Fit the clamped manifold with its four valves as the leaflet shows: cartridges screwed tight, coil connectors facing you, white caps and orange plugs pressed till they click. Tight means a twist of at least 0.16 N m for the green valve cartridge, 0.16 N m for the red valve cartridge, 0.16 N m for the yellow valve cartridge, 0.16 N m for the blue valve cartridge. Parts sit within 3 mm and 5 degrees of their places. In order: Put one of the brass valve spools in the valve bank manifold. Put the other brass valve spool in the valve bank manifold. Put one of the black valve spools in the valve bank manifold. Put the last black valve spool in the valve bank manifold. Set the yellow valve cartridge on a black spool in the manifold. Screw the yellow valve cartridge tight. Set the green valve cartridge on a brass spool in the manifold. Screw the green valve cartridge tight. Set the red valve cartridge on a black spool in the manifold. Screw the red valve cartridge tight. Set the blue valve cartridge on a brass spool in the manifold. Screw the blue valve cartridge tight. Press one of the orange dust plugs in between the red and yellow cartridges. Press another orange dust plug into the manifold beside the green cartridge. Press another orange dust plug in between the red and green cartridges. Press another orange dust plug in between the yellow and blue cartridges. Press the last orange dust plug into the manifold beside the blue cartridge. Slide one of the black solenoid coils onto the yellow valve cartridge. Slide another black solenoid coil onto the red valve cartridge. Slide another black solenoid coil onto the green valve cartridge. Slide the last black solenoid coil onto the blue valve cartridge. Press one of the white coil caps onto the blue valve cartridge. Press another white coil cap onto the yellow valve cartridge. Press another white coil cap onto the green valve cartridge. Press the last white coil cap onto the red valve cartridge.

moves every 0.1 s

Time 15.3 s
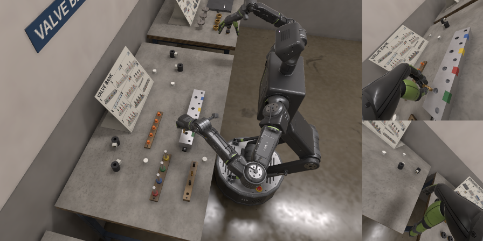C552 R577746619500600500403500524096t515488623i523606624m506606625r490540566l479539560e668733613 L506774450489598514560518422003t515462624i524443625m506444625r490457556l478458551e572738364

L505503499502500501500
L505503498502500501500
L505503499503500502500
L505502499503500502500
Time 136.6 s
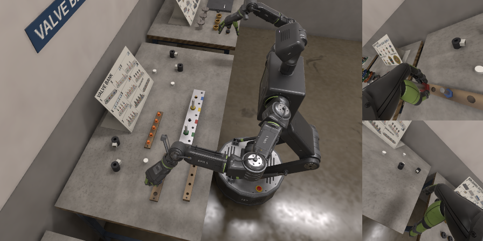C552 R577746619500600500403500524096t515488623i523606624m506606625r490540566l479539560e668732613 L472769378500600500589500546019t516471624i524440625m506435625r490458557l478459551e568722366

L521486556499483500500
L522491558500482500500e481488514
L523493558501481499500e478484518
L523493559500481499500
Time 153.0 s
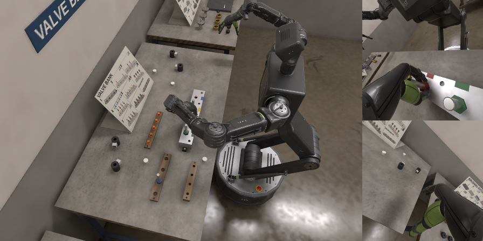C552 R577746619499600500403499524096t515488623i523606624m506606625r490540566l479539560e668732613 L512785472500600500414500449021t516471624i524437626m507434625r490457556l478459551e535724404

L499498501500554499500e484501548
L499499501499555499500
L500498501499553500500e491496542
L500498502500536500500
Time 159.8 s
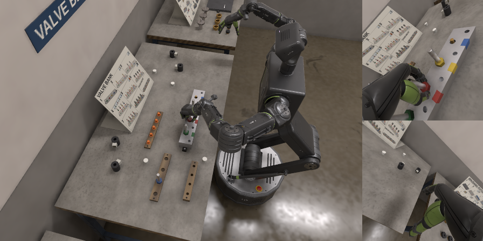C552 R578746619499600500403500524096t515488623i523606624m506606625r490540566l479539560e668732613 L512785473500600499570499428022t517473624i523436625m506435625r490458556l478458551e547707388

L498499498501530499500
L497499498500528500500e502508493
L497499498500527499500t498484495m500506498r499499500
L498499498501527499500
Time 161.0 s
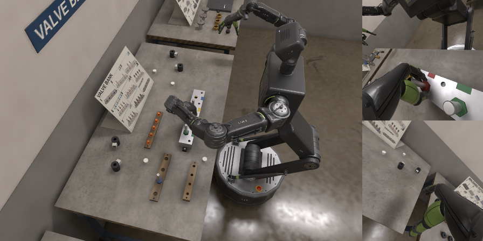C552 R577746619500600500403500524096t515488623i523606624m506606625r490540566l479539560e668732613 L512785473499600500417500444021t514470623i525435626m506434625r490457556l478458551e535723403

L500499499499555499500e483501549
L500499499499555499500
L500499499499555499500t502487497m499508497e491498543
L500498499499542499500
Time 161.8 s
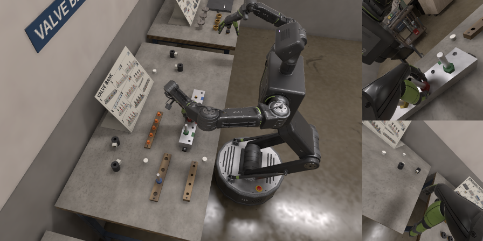C552 R577746619500600500403500524096t515488623i523606624m506606625r490540566l479539560e668732613 L512785473500600500405500531020t513470624i524435625m505435625r490457556l478458551e529723425

L500499499500500500500
hold
hold
hold
L500499499500496500500t502492498i499506498m500504498
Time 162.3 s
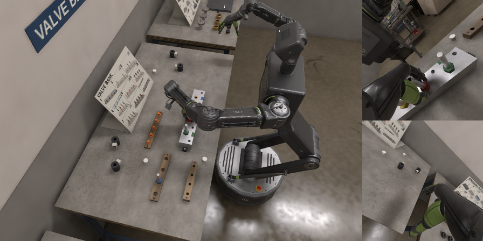C552 R577746619500600500403500524096t515488623i523606624m506606625r490540566l479539560e668732613 L512785473500600500405500532020t514470624i525435625m505435625r490457556l478458551e529723425

L500499498500494499500t500499500i500501500m500501500
Lt500502500i500498500m500498500
L500499499499494500500t501504500i500496500m500496500
L500499499499476500500t501507500i500492500m500493500r500501501l500501501
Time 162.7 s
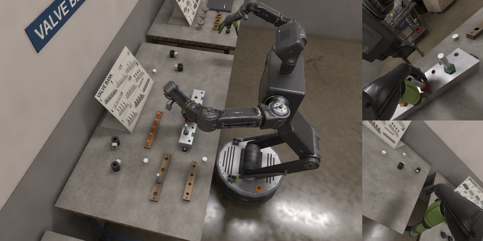C552 R577746619500600500403500524096t515488623i523606624m506606625r490540566l479539560e668732613 L511785473500600500403500525025t513473624i525433626m505432625r490457556l478458551e529723424

L501499498500456500500t501507500i499493500m501493500r500502504e505502471
L501499498501447500500i499496500m501496500r500501504l501502505
L501498499501445500500r500501507l501501503e513497456
L501498499501444500500i500501500l501501506
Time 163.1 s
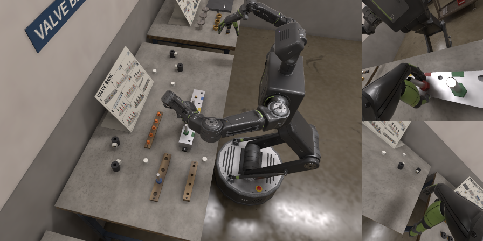C552 R577746619500600500403500524096t515488623i523606624m506606625r490540566l479539560e668732613 L511785473500600499411499455038t514479624i524426626m506426625r490459561l478460555e533724409

L501498500501444500500r500501505
L501499499501444500500r500500502l500501504e523493457
L501498499501445500500r500500501
L501498500501452500500
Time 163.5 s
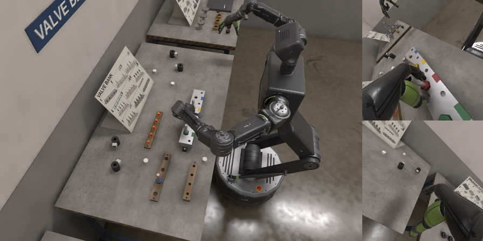C552 R577746619500600500403500524096t515488623i523606624m506606625r490540566l479539560e668732613 L511785472500600498473498404038t514480624i524427626m506426625r490460565l478461559e542721390

L501498500501459500500e516479483
L501499500501463500500
L500499500501467501500
L501500499500470500500
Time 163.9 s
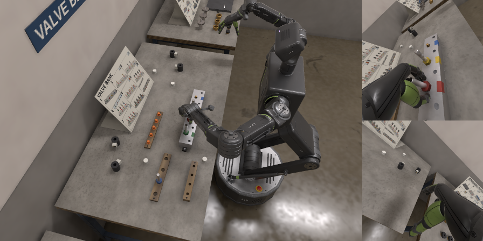C552 R577746619500600500403500524096t515488623i523606624m506606625r490540566l479539560e668732613 L511785473500600499528499404038t514480624i524427626m506426625r490460566l478461559e548712386

L501499499500471500500e503493499
L500499499500471500500e500509497
L499499499501468500500e497518498
L499499499501464501500e493521503
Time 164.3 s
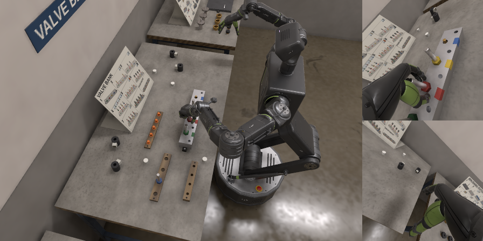C552 R577746619499600500403500524096t515488623i523606624m506606625r490540566l479539560e668732613 L512785473501600499567498425038t514480624i524427626m506426625r490460566l478461559e548713385

L499499499501461501500
L499498500501455501500
L500499500500450501500
L500499501500447500500e473497546
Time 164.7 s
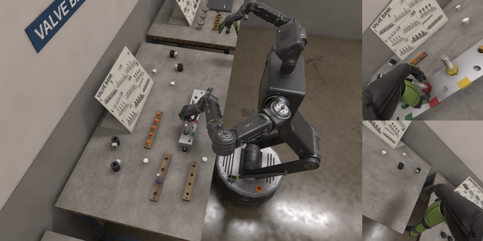C552 R577746619500600500403500524096t515488623i523606624m506606625r490540566l479539560e668732613 L512785473501600500598500482038t514480624i524427626m506426625r490460566l478461559e541717393

L500499500500445500500
L500500500500444500500e478501552
L502501500499445499500e484494551
L502500499499445498500e491480552
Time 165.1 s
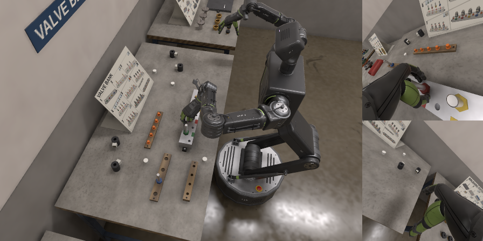C552 R577746619500600500403500524096t515488623i523606624m506606625r490540566l479539560e668732612 L511785473500600501580499560038t514480624i524427626m506426625r490460566l478461559e532716414

L502499499499445499500e496475548
L501498499499445500500e500476543
L501499500500449499500e502480536
L501499500500468499500
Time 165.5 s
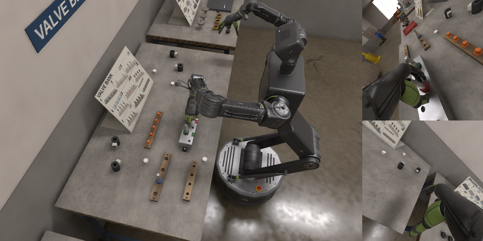C552 R577746619500600500403500524096t515488623i523606624m506606625r490540566l479539560e668732613 L512785473500600500512500599038t514480624i524427626m506426625r490460566l478461559e532707432

L500498499500488500500
hold
hold
L501500499500503500500t501496501i500506500m500504501e501497503
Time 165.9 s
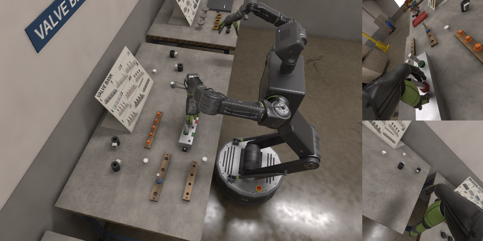C552 R577746619500600500403500524096t515488623i523606624m506606625r490540566l479539560e668732613 L511785473500600500502500600038t514480624i524427626m506426625r490460566l478461559e532706433

L501500499500505500500
Lt501496500i500506500m500505500
L500499499t500495500i500506500m500506500
Lt500495500i500504500m500506500
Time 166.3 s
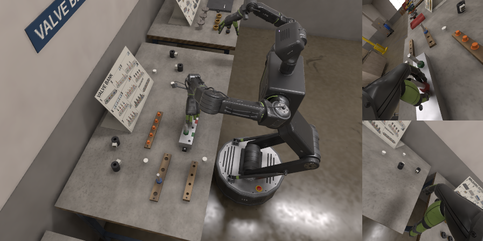C552 R577746619500600500403500524096t515488623i523606624m506606625r490540566l479539560e668732613 L512785473500600499506500600027t515475624i524433626m506432626r490460566l478461559e532705434

Li499501500m500503500
Lt500499500i499503499m500502499
L501500500500504500500t501490497i499508498m500506497r500500499l501500499
L501500499500523500500t502481494i498513497m499511496r500500497l501499497
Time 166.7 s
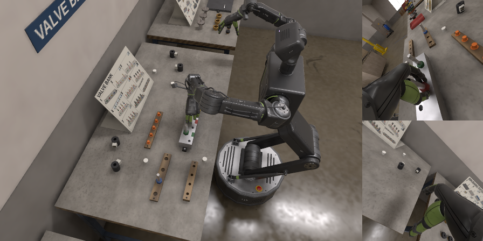C552 R577746619500600500403500524096t515488623i523606624m506606625r490540566l479539560e668732613 L511785473500600499508501600023t515472625i524435626m506434626r490460565l478461559e532705433

L500499499500543500500t502475491i498516495m499514495
L500499499500552500500r500500497l501500497e506487478
L501498498500553500500t500476491m500513495r500500497l501500498
L500498498500553501500i498511496l500500498e510489465
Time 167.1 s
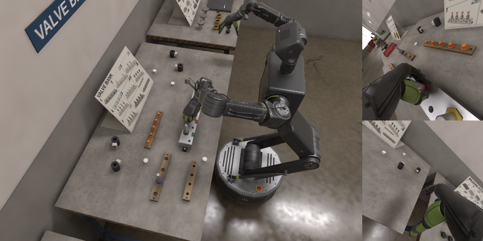C552 R577746619500600500403500524096t515488623i523606624m506606625r490540566l479539560e668732613 L512785473501600499571500570018t517471624i524439625m505436625r490460562l479461556e534701424

L499499498500554501500r500500497l500500498
L499498497500554500500e513508446
L499498497500553500500t499475491i498510497m500511495r500499497l500499498e515523439
L498498496500552500500
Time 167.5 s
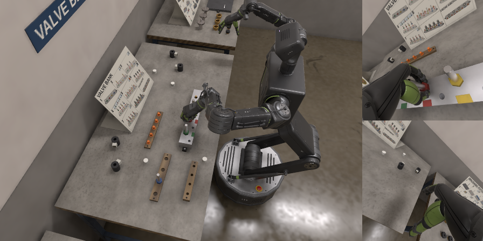C552 R577746619499600500403500524096t515488623i523606624m506606625r490540566l479539560e668732613 L512785473501600499600499496018t518471624i524440625m505437625r490460559l479460553e540704403

L497498496500552501500
L497499496500545501500t497475491r500499498l500499499
L497499496500538500500e514497482
L497499497500534500500e509491492
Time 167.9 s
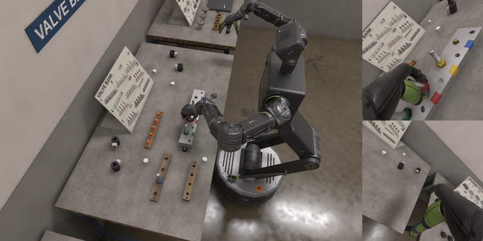C552 R578746619499600500403499524096t515488623i523606624m506606625r490540566l479539560e668732613 L513785473501600499574499433018t518470624i525439625m505436625r490458556l478459552e547706389

L496499497500530500500t496476491r500498499l500499499
L496499497500527500500e502507494
L496499497500526500500e500522490
L495499497501526499500e498530491
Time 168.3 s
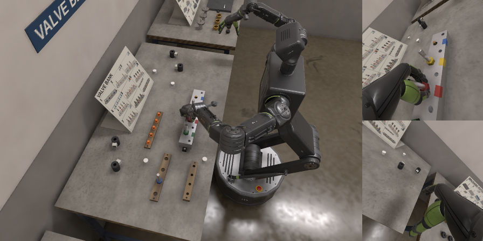C552 R578746619499600500403500524096t515488623i523606624m506606625r490540566l479539560e668732613 L513785473500600499539499408018t518470624i525439625m505436625r490457556l478458551e548709386

L495499497500529499500t495476491e494534497
L496499497500535499500e492536501
L496499497501538499500e488531510
L495499498501544499500e483524520
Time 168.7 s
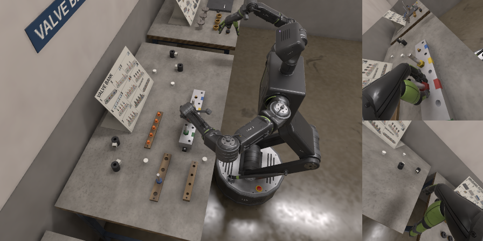C552 R578746619499600500403499524096t515488623i523606624m506606625r490540566l479539560e668732613 L513785473500600499490499400018t517470624i525439626m505435625r490457556l478458551e545723387

L496499499501550500500e478516531
L496499499501553500500t495477491m501513495e476509539
L496499500500553499500e477504545
L497499501499548499500e480500545
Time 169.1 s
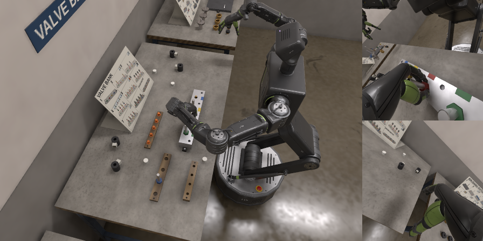C552 R577746619500600500403500524096t515488623i523606624m506606625r490540566l479539560e668732612 L512785472500600500424500435018t517470624i525438626m507435625r490457556l478458551e536728402

L498499501500542500500
L498499500500539500500e489495535
L498499500499538500500t491477491
L499499500499538500500
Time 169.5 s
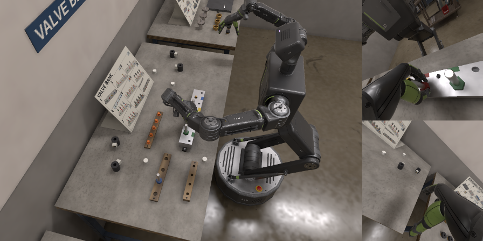C552 R577746619499600500403500524096t515488623i523606624m506606625r490540566l479539560e668732612 L512785472500600500401500489017t521469624i524438626m507436625r490457556l478458551e531727416

L499499500500537500500t488478491i497513495e495495527
L500500499500492500500
hold
hold
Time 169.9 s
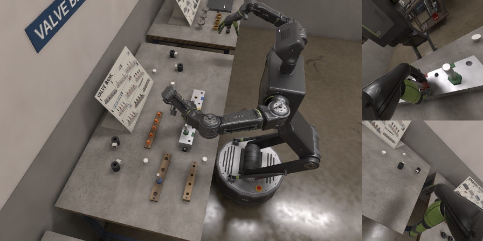C552 R577746619500600500403500524096t515488623i523606624m506606625r490540566l479539560e668732613 L512785472501600500400501495017t521469624i523438625m506435625r490457556l478458551e530727417

Lt487479491i499512496
hold
Lt492485495i499509498m500510497
Lt497495499i499502499m500503499
L500501500t500501500i499498500m500499500
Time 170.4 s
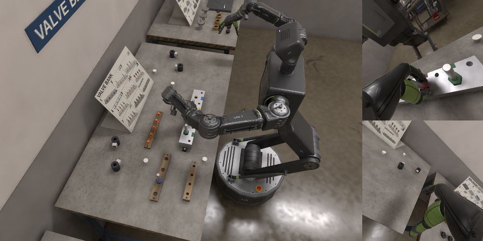C552 R577746619500600500403500524096t515488623i523606624m506606625r490540566l479539560e668732612 L512785472500600500400500496018t521469624i524437626m506435626r490457556l478458551e530727417

Lt499503500i499496500m500496500
L500501500t498505500i500494500m500495500
Lt495516500i500484500m500485500r500501502l500500503
L501498499t495515500i500482499m500485499r500502506l500501504
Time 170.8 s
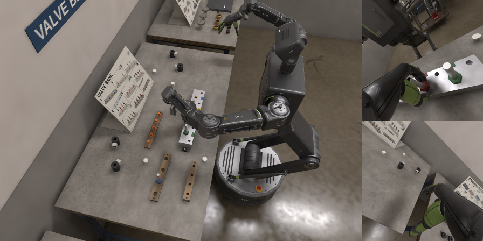C552 R577746619500600500403500524096t515488623i523606624m506606625r490540566l479539560e668732612 L512785473500600500400500496039t519480624i524427625m506425625r490457557l478458552e530727418

L501489499t496509500i499483499m500486499r500502504l501503506
L501476499i499495500m500497500r500502506l501501503
L501459499500498500500i500503501m500503501r500501505
L500450495500494500500m500505501r500501505l500500502e503478494
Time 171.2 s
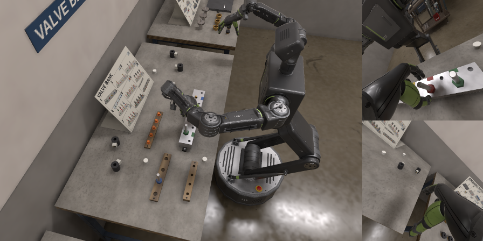C552 R577746619500600500403500524096t515488623i523606624m506606625r490540566l479539560e668732612 L511773473500600500400500494051t516485624i523419625m506419625r490460564l478459556e531723417

L494457482500485500500t499500500i501504500m500504500r500500502e507479482
L488470469500477500500i500502500r500500501e510488471
L484485460500472500500l500500501e513497464
L482495457500470500500e515501463
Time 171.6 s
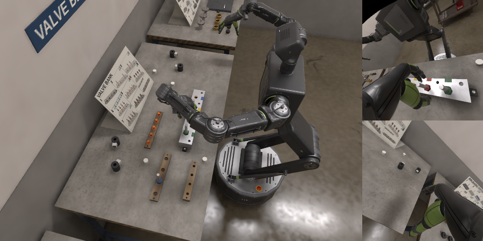C552 R577746619500600500403500524096t515488623i523606624m506606625r490540566l479539560e668732613 L506762459500600500409500459048t515485624i524422625m506422625r490460566l478460558e535717406

L482500458500470500500e516500466
L482500459500469500500l501501501
L484500461500469500500
L484501461500468500500
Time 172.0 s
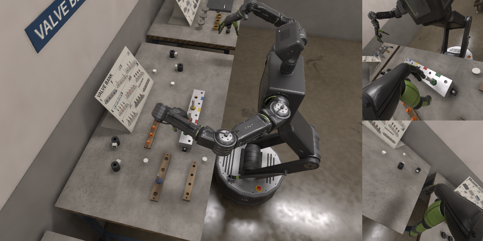C552 R577746619500600500403500524096t515488623i523606624m506606625r490540566l479539560e668732612 L498762442500600500437500422048t515485624i524422625m506422625r490460566l479461559e542718391

L484503462500468501500
L484504463500468501500
L485504463500468500500e520501477
L484503463500468500500
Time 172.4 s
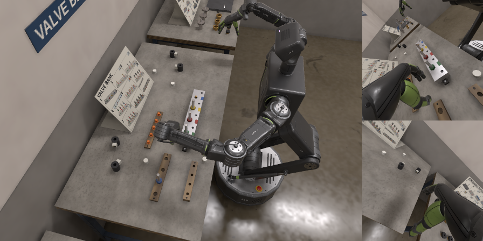C552 R577746619500600500403500524096t515488623i523606624m506606625r490540566l479539560e668732612 L491764426501600500481500402048t515485624i524422625m506422625r490460566l479461559e551720380

L484503463500469501500
L484504462500469501500
L484504462500469500500
L483504460500469500500
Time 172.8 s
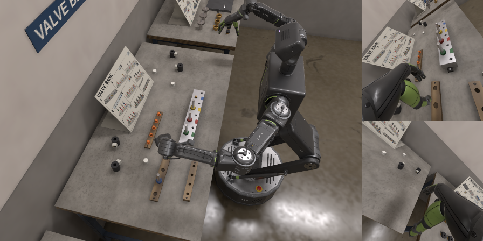C552 R577746619500600500403500524096t515488623i523606624m506606625r490540566l479539560e668732612 L483766409501600500528500404048t515485624i524422625m506422625r490460566l479461559e558722373

L482504459500470501500
L482504458500471501500e511499492
L482505459499473500500
L483506463499478500500
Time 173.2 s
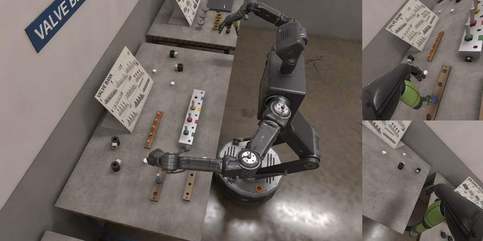C552 R577746619500600500403500524096t515488623i523606624m506606625r490540566l479539560e669731612 L475769391501600500565500424048t515485624i524422625m506422625r490460566l479461559e562722370

L488510474500485500500
L494510486500492501500
L497505495
L500501499
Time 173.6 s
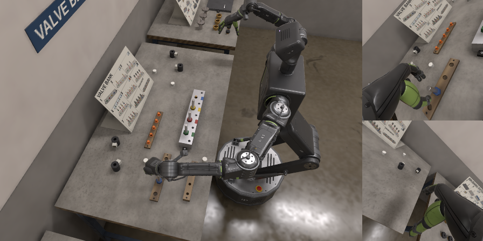C552 R577746619500600500403500524096t515488623i523606624m506606625r490540566l479539560e669731612 L472772385500600500573500431048t515485624i524422625m506422625r490460566l479461559e562723370

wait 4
L500499501
hold
hold
L500500501t500499500i500501500m500501500
L501506501t500495500i500505500m500505500
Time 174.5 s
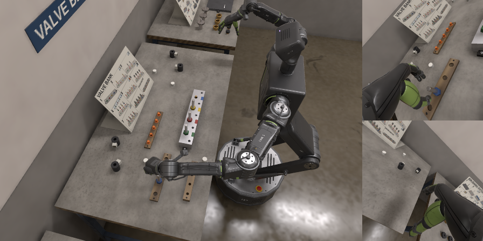C552 R577746619500600500403500524096t515488623i523606624m506606625r490540566l479539560e669731612 L472772386500600500573500431048t515485624i524422625m506422625r490460566l479461559e562723370

L501514500i500505500
L502524499i500505500m500505500
L501532499t500496500i500505500m500505500
L501535500i500505500m500505500
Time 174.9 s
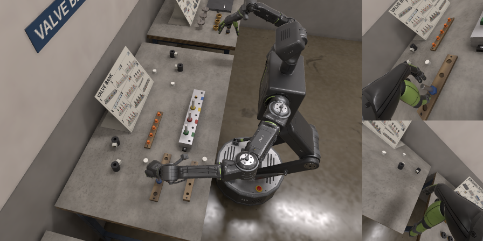C552 R577746619500600500403500524096t515488623i523606624m506606625r490540566l479539560e669731612 L473782386500600500573500431037t515480624i524428625m506428625r490460566l479461559e562726369

L500532500t500497500i500505500m500505500
L500524500500499500500t500497500i500505500m500505500
L501515501t500496500i500505500m500505500
L501506501t500496500i500506500m500502500
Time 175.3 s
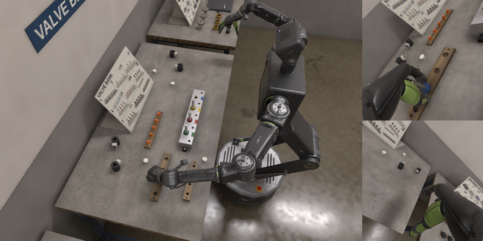C552 R577746619500600500403500524096t515488623i523606624m506606625r490540566l479539560e669731612 L473793386500600500573500432027t515476624i524434626m506434625r490460566l479461559e561730370

Lt500496500i500499500m500499500
Lt500499501i500498500
Lt500493498i499505498m500505498r500500499l500500499
Lt501485496i499511497m500510497r500500497l500500497
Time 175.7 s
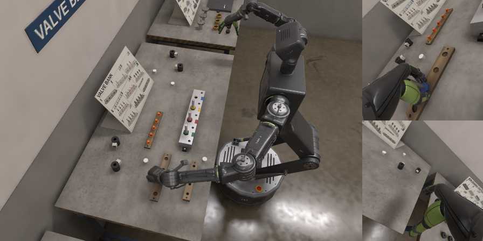C552 R577746619500600500403500524096t515488623i523606624m506606625r490540566l479539560e669731612 L473794386500600500573500432024t515473625i524435626m506434625r490460566l479461559e561730370

hold
Lt501486496m500509497r500500497l501500497
Li499506499r500500497l501499498
L501497500l501499498
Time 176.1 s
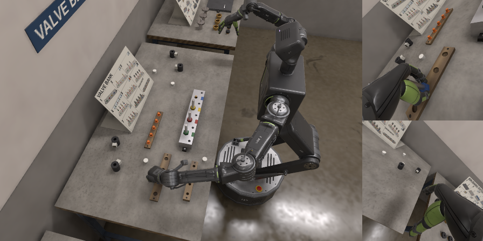C552 R577746619500600500403500524096t515488623i523606624m506606625r490540566l479539560e669731612 L473794386500600500573500432020t516472624i524439625m507435625r490460562l479461556e561730370

Re500500501 L501489501r500500497l500500498e501493499
L502478505500499500500
L508471521500493500500t500486496r500500497l500500498
L515470538499487500500
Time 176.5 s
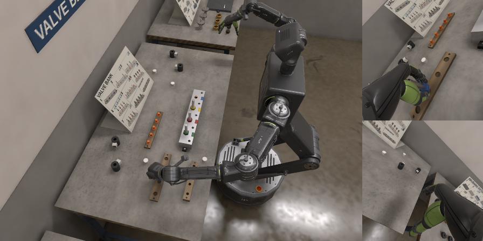C552 R577746619500600500403500524096t515488623i523606624m506606625r490540566l479539560e669731612 L474787390500600500576500435020t516472624i524439625m507435625r491460559l479460553e564727368

L519473548499483500500t500484495i498507497m499510496r499499498l500499498
L519475551500481500500t501482494i498508497m499511496
L519477552501479500500t501480493i498509497m499512495r500499499l500499499
L518477551501478500500r500498499l500499499
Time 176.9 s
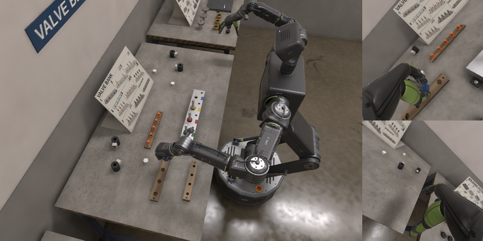C552 R577746619500600500403500524096t515488623i523606624m506606625r490540566l479539560e669731612 L483776411500600499591500458019t516471624i523439625m506436625r490459557l478459552e570724365

L518477551500477500500e488486508
L518478550500476500500
L518478549501475500500
L518479550501475500500
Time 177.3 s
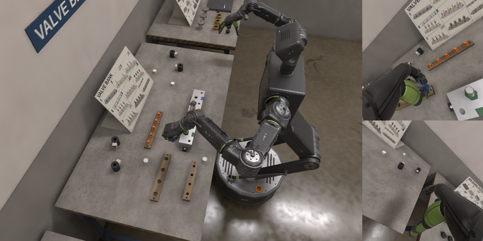C552 R577746619500600500403500524096t515488623i523606624m506606625r490540566l479539560e669732612 L491766433500600500600500491019t516471624i523439625m505435625r490458556l478458551e563718370

L518480550501475500500
L518483551501474499500e461471546
L519489552501474499500e462472554
L520495553500474499500e464477562
